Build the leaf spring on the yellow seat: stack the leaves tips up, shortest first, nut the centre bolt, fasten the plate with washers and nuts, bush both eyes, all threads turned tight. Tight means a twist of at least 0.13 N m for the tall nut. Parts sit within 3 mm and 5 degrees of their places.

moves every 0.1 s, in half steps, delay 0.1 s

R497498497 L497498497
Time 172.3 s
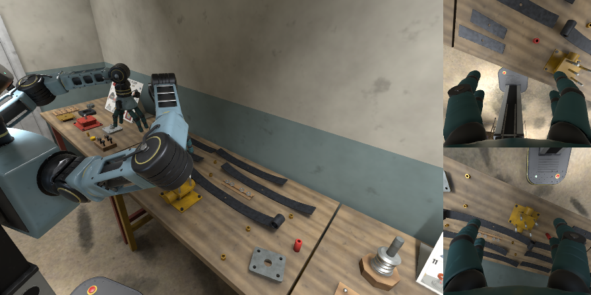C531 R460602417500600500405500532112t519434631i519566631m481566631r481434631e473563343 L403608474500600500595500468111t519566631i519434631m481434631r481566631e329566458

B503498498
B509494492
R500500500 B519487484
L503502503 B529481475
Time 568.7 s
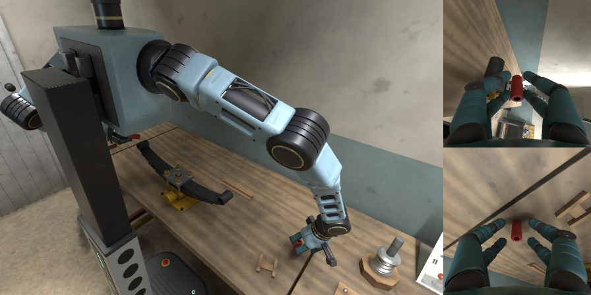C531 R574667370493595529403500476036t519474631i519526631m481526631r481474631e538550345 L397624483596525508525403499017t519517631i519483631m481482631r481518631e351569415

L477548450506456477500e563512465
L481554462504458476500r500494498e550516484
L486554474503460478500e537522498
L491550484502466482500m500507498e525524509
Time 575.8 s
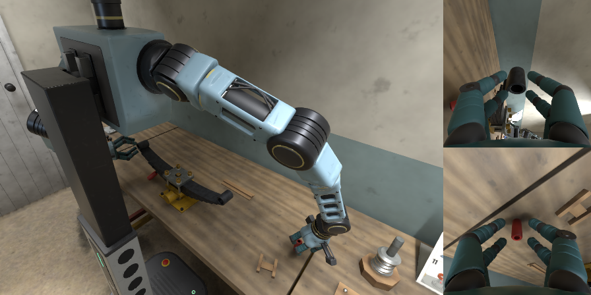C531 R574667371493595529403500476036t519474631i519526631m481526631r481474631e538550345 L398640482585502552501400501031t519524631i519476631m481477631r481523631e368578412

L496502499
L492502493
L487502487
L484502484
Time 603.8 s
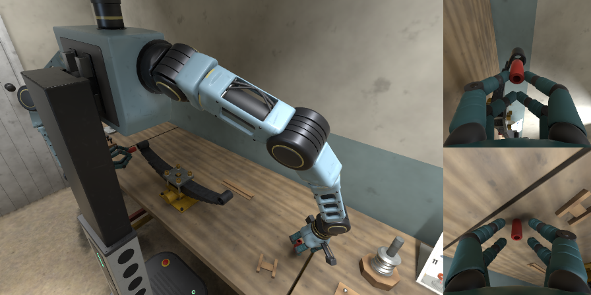C531 R574667371493595529403500476036t519474631i519526631m481526631r481474631e538550345 L397641466576499565500400500016t519516630i519483631m481494627r481505627e337570450

L506496513
L508498513
L506498513
L507500511
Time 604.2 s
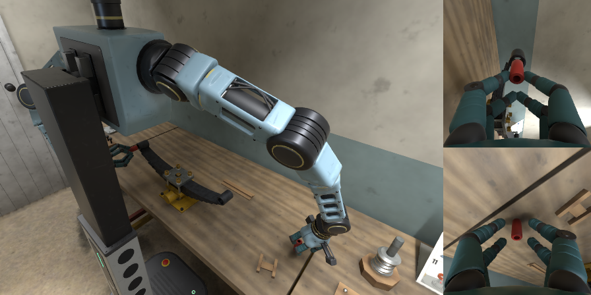C531 R574667371493595529403500476036t519474631i519526631m481526631r481474631e538550345 L398640468576501565501400501016t519516630i519483631m481494627r481505627e336569451

L506500508
L506500508
L505500510
L507500511
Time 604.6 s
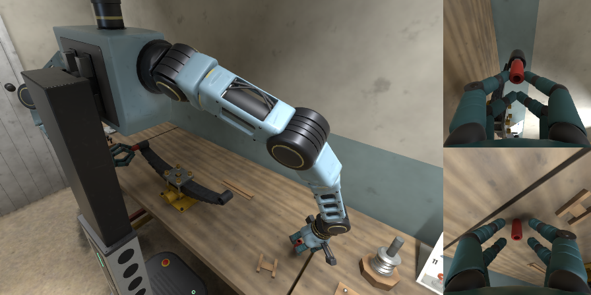C531 R574667371493595529403500476036t519474631i519526631m481526631r481474631e538550345 L400640470576501565501400501016t519516630i519483631m481494627r481505627e336569452

L509500511
L509500511
L509500511
L508500513
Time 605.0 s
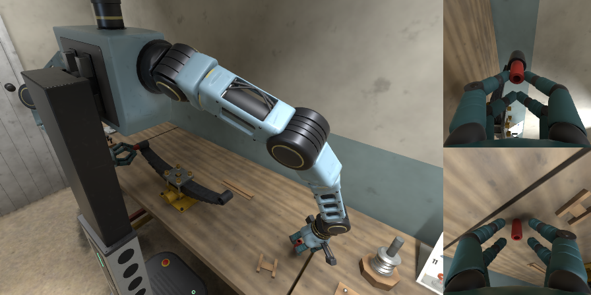C531 R574667371493596529403500476036t519474631i519526631m481526631r481474631e538550345 L401640471576501565501400501016t519516630i519483631m481494627r481505627e336569452

L508500513
L508500513
L509500511
L509500511
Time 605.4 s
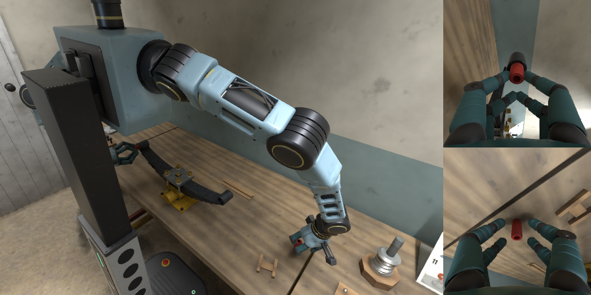C531 R574667371493596529403500476036t519474631i519526631m481526631r481474631e538550345 L403640473576501565501400501016t519516630i519483631m481494627r481505627e336569453

L509500511
hold
hold
hold
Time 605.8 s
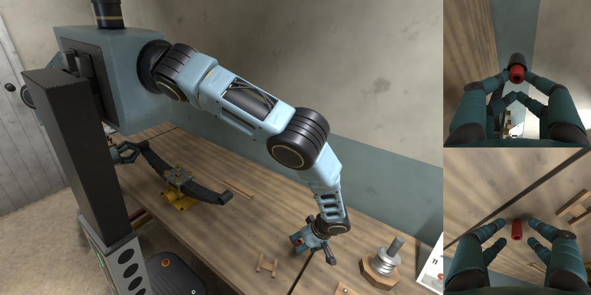C531 R574667371493596529403500476036t519474631i519526631m481526631r481474631e538550345 L404640475576501565501400501016t519516630i519483631m481494627r481505627e336569454

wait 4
Lt500490497i500519492m500508496r500492496
Lt500498499i500505498m500502499r500498499
Lt500501500i500498500m500498500r500502500
Lt500503500i500496500m500496500r500503500
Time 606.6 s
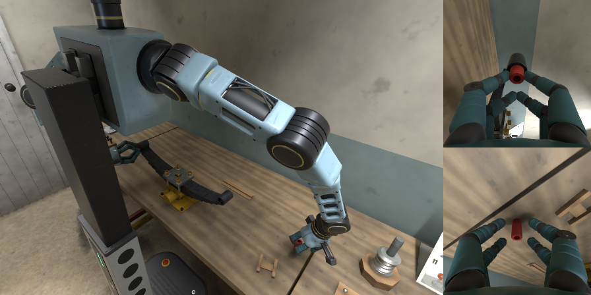C531 R574667371493596529403500476036t519474631i519526631m481526631r481474631e538550345 L404640475576501565501400501018t519517631i519482631m481493627r481506627e336569454

Lt500506500i500493500m500491501r500509501
Lt500508500i500493500m500488502r500513502
Lt500505500i500496500m500488503r500514503
Lm500490503r500511503
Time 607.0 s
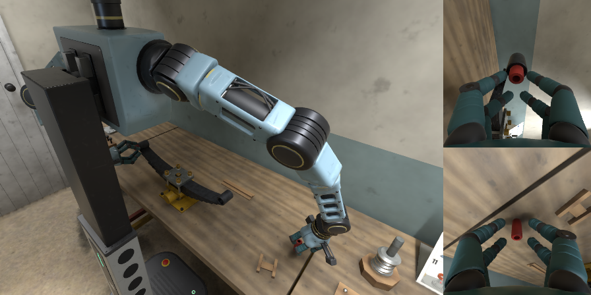C531 R574667371493596529403500476036t519474631i519526631m481526631r481474631e538550345 L404640475576501565501400501031t519524631i519476631m481484628r481515628e336569454

hold
Lm500496501r500504501
hold
hold
L490502492
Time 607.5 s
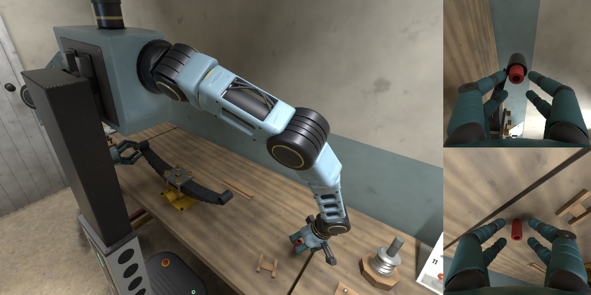C531 R574667371493596529403500476036t519474631i519526631m481526631r481474631e538550345 L404640475576501565501400501033t519524631i519475631m481476631r481523631e336569454

L482502483
L475502474
L474500472
L479500480
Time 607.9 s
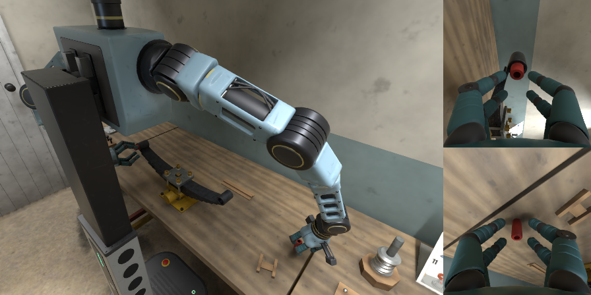C531 R574667371493596529403500476036t519474631i519526631m481526631r481474631e538550345 L402641472576501565501400501033t519524631i519475631m481476631r481524631e336569453

L487500489
hold
Lt500496500i500504500m500504500r500496500
hold
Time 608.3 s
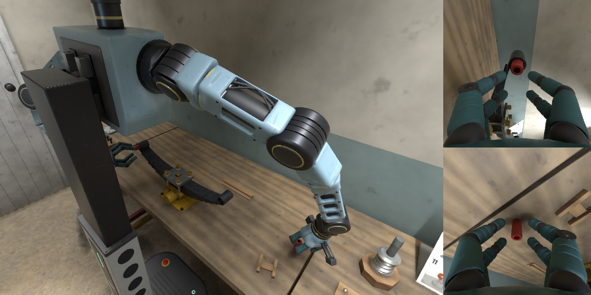C531 R574667371493595529403500476036t519474631i519526631m481526631r481474631e538550345 L400641470576501565501400501033t519524631i519475631m481476631r481524631e336569452

Li500504500m500504500
Lt500496500i500504500m500504500r500496500
Li500504500m500504500r500496500
Lt500496500i500504500m500504500
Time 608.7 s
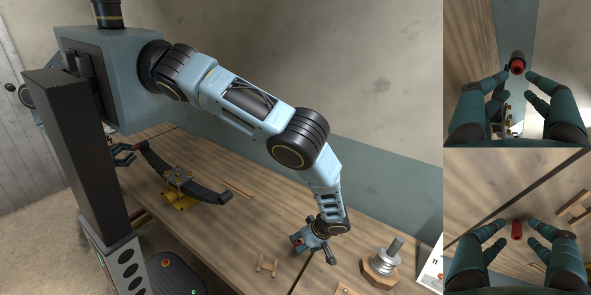C531 R574667371493595529403500476036t519474631i519526631m481526631r481474631e538550345 L400641470576501565501400501023t519519631i519480631m481481631r481519631e336569452

Lt500496500i500504500m500504500r500496500
Li500504500m500504500r500496500
Lt500496500i500504500m500504500
Lt500496500i500504500m500504500r500496500
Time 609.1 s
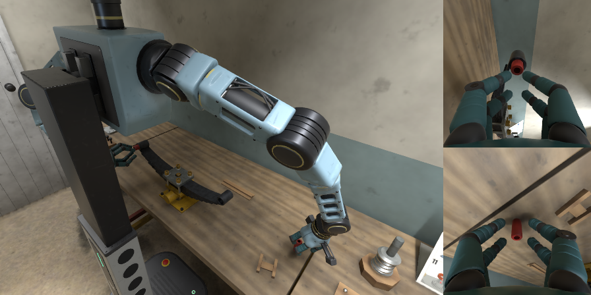C531 R574667371493596529403500476036t519474631i519526631m481526631r481474631e538550345 L400641470576501565501400501015t519515631i519484631m481485631r481515631e336569452

Li500504500m500504500r500496500
Lt500496500i500504500m500504500
Lt500496500i500499500m500502500r500496500
Lm500499500r500496500
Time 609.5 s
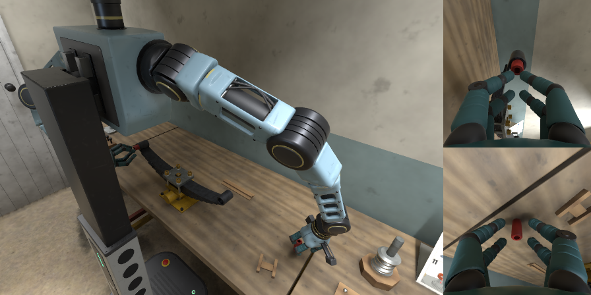C531 R574667371493596529403500476036t519474631i519526631m481526631r481474631e538550345 L400641470576501565501400501006t519511631i519488631m481489631r481511631e336569452

Lt500496500m500498500
Lt500496500r500496500
Lr500496500
Lt500499500r500498500
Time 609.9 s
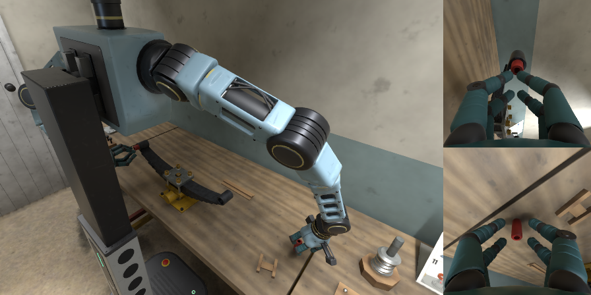C531 R574667371493596529403500476036t519474631i519526631m481526631r481474631e538550345 L400641470576501565501400501004t519507631i519486631m481488631r481508631e336569452

L499500502t500497499i500507498m500508498r500495498
L504500506t500492496i500516494m500516493r500487493
L509500511t500486492i500524488m500524487r500479487
L511500517t500486492i500522488m500523487r500479487
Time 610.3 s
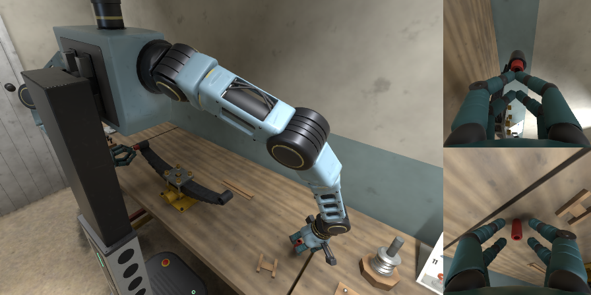C531 R574667371493595529403500476036t519474631i519526631m481526631r481474631e538550345 L400641470576501565501400501000t519503630i519491629m481492630r481504630e336569452

L513500517t500493496i500513494m500514493r500487493
L515500518t500499500i500502499m500503499r500497499
L515500518t500502501i500499500m500500499r500501500
L511500517t500499499i500504498m500505498r500496498
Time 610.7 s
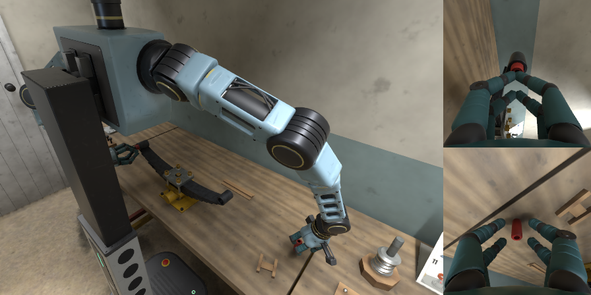C531 R574667371493596529403500476036t519474631i519526631m481526631r481474631e538550345 L402641473576501565501400501000t519503629i519492629m481493630r481504629e336569453

L508502513t500492495i500514493m500515492r500486492
Lt500486492i500521488m500522488r500478487
L502500505r500479487
Li500520489
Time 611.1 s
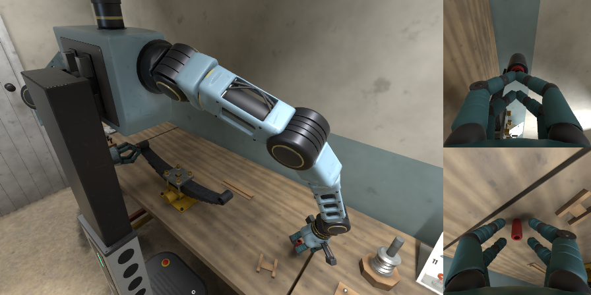C531 R574667371493596529403500476036t519474631i519526631m481526631r481474631e538550345 L404641475576501565501400501000t519503629i519492629m481493629r481504629e336570454

L499500502t500512503i500493503m500492502r500512502
L496500499t500522502i500480502m500479502r500525502
L493500495t500522502i500479502m500478502r500525502
L481500487t500518501
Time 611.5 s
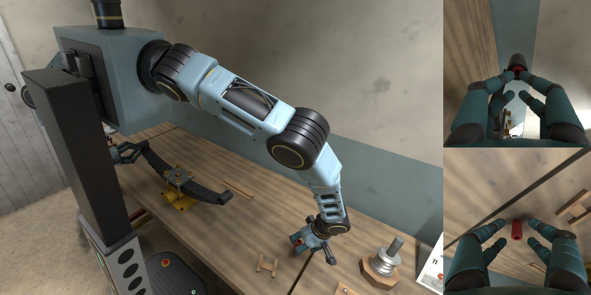C531 R574667371493596529403500476036t519474631i519526631m481526631r481474631e538550345 L404641475576501565501400501016t519516631i519484631m481484631r481516631e336570454

L467500480
L447500475i500497500r500503500
L433500479m500499500
L431500487t500500499m500501500r500499500
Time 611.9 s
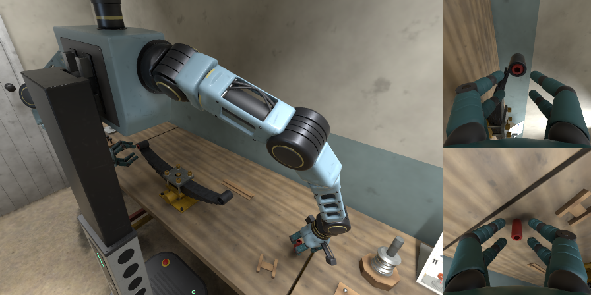C531 R574667371492596529403499476036t519474631i519526631m481526631r481474631e538550345 L400641472576502565501400501040t519528631i519472631m481471631r481529631e336569453

L438500495t500499500m500501500
L459500503500498500500
L478500503
hold
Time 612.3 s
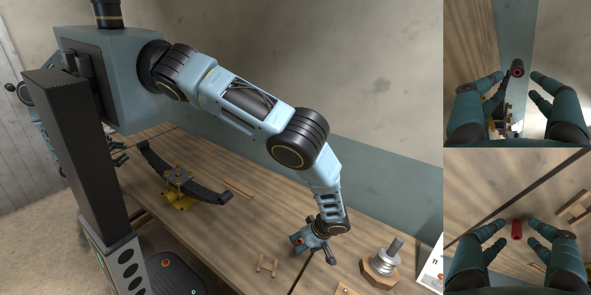C531 R573667371493596529403500476036t519474631i519526631m481526631r481474631e538550345 L390640471576502565501400501040t519528631i519471631m481472631r481528631e334567453

hold
hold
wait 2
R495498513494500498500
R492496529488500498500
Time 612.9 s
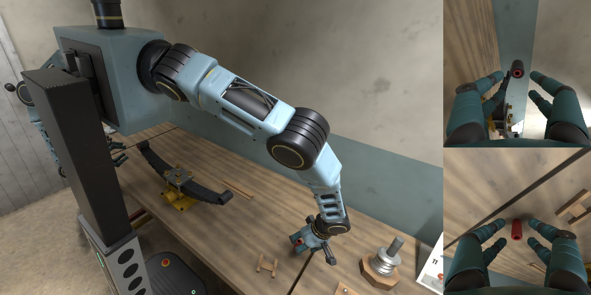C531 R573667371493596529403500476036t519474631i519526631m481526631r481474631e538550345 L389641471576502565501400501040t519528631i519472631m481472631r481528631e334567453

R487496549482500496500
R485496561479500495500
R489502557481500493500
R493510546485500495500
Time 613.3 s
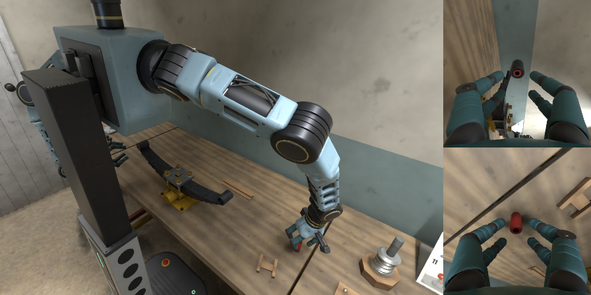C531 R572666377494598521403499476036t519474631i519526631m481526631r481474631e539548347 L389640471576502565501400501040t519528631i519472631m481472631r481528631e334567453

R495520528
R497526516
R498522506
hold
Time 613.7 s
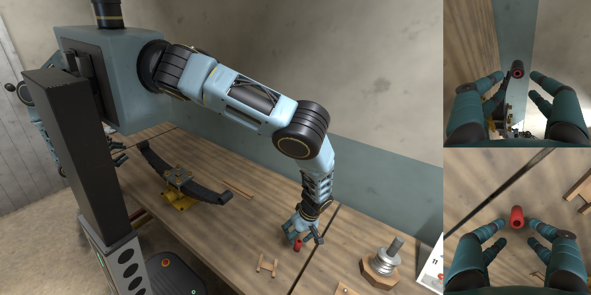C531 R571670382496599515403500476036t519474631i519526631m481526631r481474631e541549352 L389641471576502565501400501040t519528631i519471631m481472631r481528631e334567453

hold
Ri500499500m500499500
Rt500504499i500494498m500493498r500506499
Rt500505500i500495500m500495500r500504500
Rt500509500i500492500m500495500r500509500
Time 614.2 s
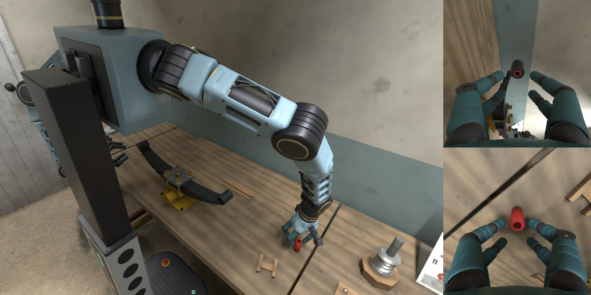C531 R571671383496599515403500476034t519475631i519525631m481525631r481474631e541550353 L389641471576502565501400501040t519528631i519471631m481472631r481528631e334567453

R498498499498498499500t500505499i500492498m500492498r500507498
Rt500503500i500497500m500496500r500503500
R498498499500500500500i500501500m500496500r500504500
Rt500499500i500502501m500498501r500502501
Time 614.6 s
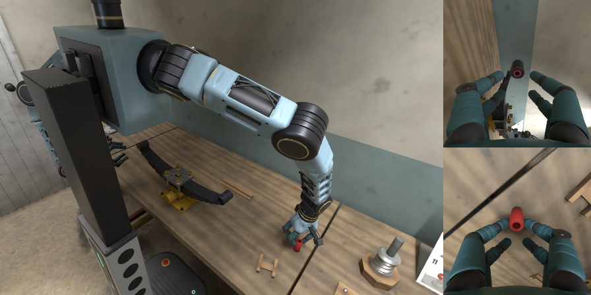C531 R571671382496599514403500476021t519481631i519518630m481517630r481482630e541550353 L389641471576502565501400501040t519528631i519471631m481472631r481528631e334567453

R500500500500500500500r500503501
Rt500503499i500495499m500496499r500503499
R500500500500500500500t500510497i500485495m500487495r500512495
Rt500503500i500496500m500496500r500504500
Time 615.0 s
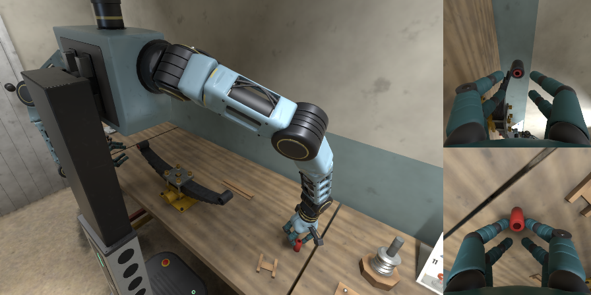C531 R571671382496599514403500476021t519481630i519518631m481514630r481485630e541550353 L389641471576502565501400501040t519528631i519472631m481472631r481528631e334567453

Rt500498500i500502500m500498501
Rt500497501m500501503r500499503
Ri500501500m500498502r500501502
Rm500496500r500503500
Rm500495500r500505500
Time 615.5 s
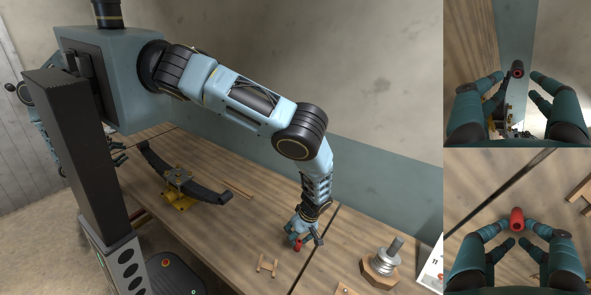C531 R571671382496599514403500476023t519480631i519519631m481510631r481489631e541550353 L389641471576502565501400501040t519528631i519472631m481472631r481528631e334567453

Rm500496500r500505500
R497498501
Rt500506498i500491497m500492496r500507496
Rt500513495i500482493m500483490r500516491
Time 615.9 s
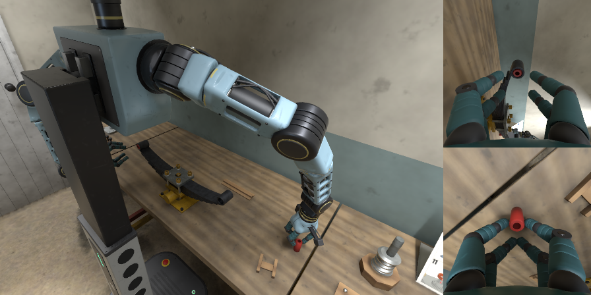C531 R571671382496599514403500476024t519480631i519519631m481506632r481493632e541550353 L389641471576502565501400501040t519528631i519471631m481472631r481528631e334567453

Rt500505500i500496500m500498499r500503499
Rt500504499i500493498m500491496r500509496
R500500500501500498500t500510497i500484494m500482491r500518491
Rt500516493i500474488m500474484r500526485
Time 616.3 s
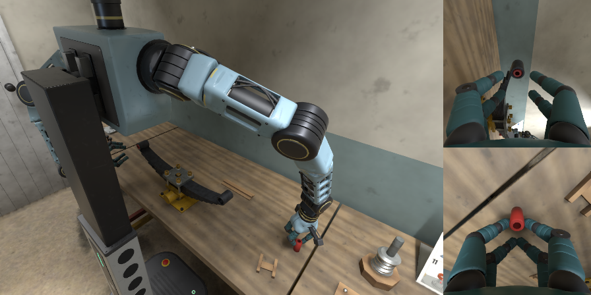C531 R571671382496599514403500476019t519482631i519518631m481506631r481493631e541550353 L389641471576502565501400501040t519528631i519472631m481472631r481528631e334567453

Ri500475488
R498498499500502500500i500475488
R498498499500500500500
hold
hold
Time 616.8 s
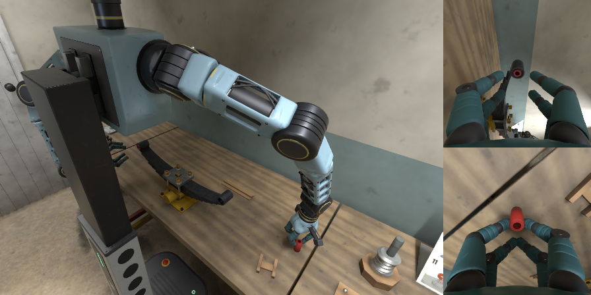C531 R571671382497599515403500476017t519484630i519517631m481504631r481494631e541550353 L389641471576502565501400501040t519528631i519471631m481472631r481528631e334567453

hold
R487486502
R476476502504498501500
R468472502514494503500
R463474498527490503500
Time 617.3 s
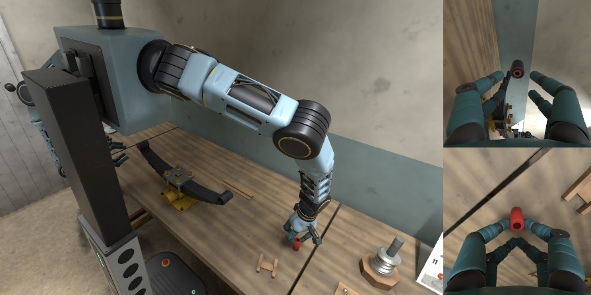C531 R569669383497599515403500476017t519484630i519517631m481504631r481494631e541548352 L389641471576502565501400501040t519528631i519471631m481472631r481528631e334567453

R459478496537486502500
R455478495544484502500
R451478494547482499500
R449478493546480497500
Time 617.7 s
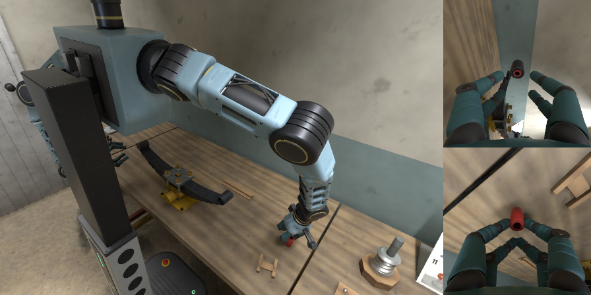C531 R562665382493594533405504469017t519484630i519517631m481504631r481494631e538546344 L389641471576502565501400501040t519528631i519472631m481472631r481528631e334567453

R445478494546478495500
R441478494545478492500
R436480495546478490500
R432480494544478488500
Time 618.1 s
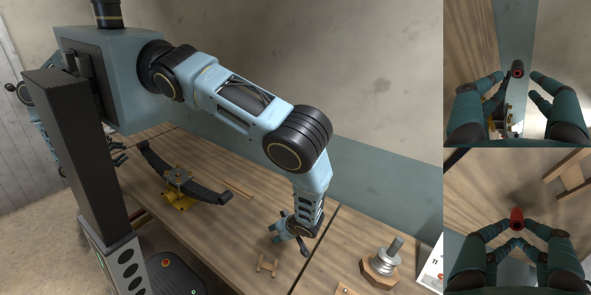C531 R553662382489584554410514460017t519484630i519517631m481504631r481494631e534545337 L389641471576502565501400501040t519528631i519472631m481472631r481528631e334567453

R431480493544478483500
R427478490543478481500
R424478488539480478500
R421478490538480475500
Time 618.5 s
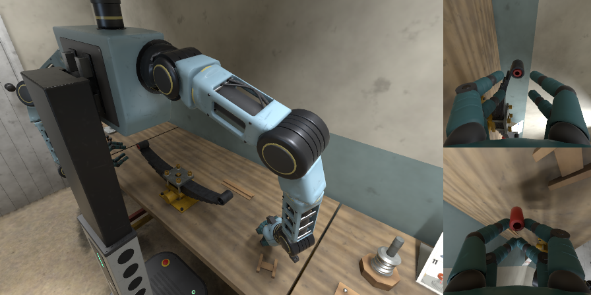C531 R542658381488570571417532455017t519484630i519517631m481504631r481494631e532546334 L389641471576502565501400501040t519528631i519471631m481472631r481528631e334567453

R419478489536482470500
R419478489535484468500
R417478488532488462500
R417478488530490462500
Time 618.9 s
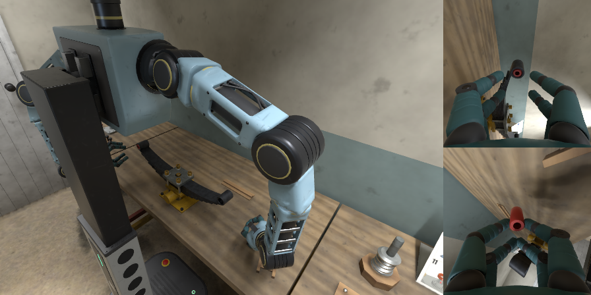C531 R529654379491556582428553455017t519484630i519517631m481504631r481494631e529547332 L389641471576502565501400501040t519528631i519472631m481472631r481528631e334567453

R419478491527494459500
R422478492525498458500
R428480494523502459500
R432482500522506461500e454530474
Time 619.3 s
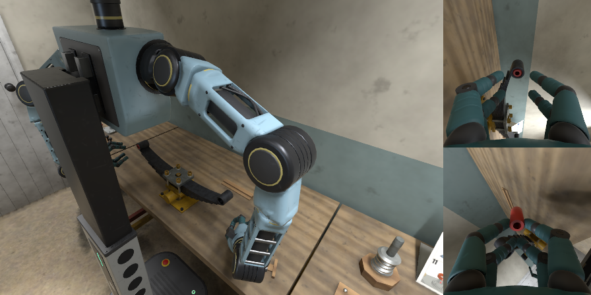C531 R517651377500545589444574463017t519484630i519517631m481504631r481494631e526550329 L389641471576502565501400501040t519528631i519472631m481472631r481528631e334567453

R435484511520508467500e425528453
R447486507516510472500e388518432
R463486498510510472500e374508429
R470486488508512471500e369504438
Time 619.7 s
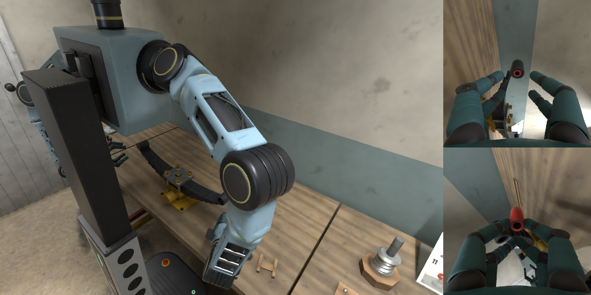C531 R507648379510533594457586474017t519484630i519517631m481504631r481494631e516554323 L389641471576502565501400501040t519528631i519472631m481472631r481528631e334567453

R467486491509516467500e350510450
R460486501512520466500e325520467
R453484507513526462500e307528488
R451484513513528462500t499514494i500474487e305532513
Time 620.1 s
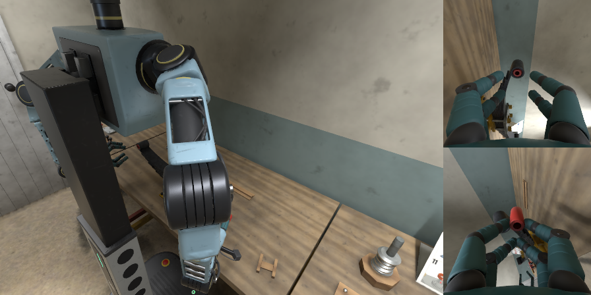C531 R501646378523525594471594482017t519484630i519517631m481504631r481494631e493556314 L389640471576502565501400501040t519528631i519471631m481472631r481528631e334567453

R450484521515530463500e310536540
R450486527514530465500e324538562
R456488529512528470500e352536572
R464490530510524476500e384530572
